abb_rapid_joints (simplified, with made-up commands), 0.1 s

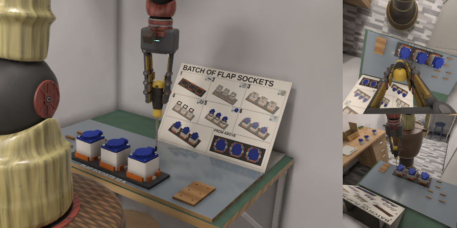R joints -13 6 30 94 0 50 -6, 557 122 258, 0 0 -100, -32 95 0, 31. Torso joints 280. Camera -309 -507 559, 79 53 -31, 57 -82 5
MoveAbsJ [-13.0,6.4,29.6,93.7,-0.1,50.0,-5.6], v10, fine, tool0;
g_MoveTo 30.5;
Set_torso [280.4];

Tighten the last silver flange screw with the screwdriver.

MoveAbsJ [-13.1,6.3,29.6,93.8,-0.1,49.9,-33.9], v20, fine, tool0;
g_MoveTo 21.6;
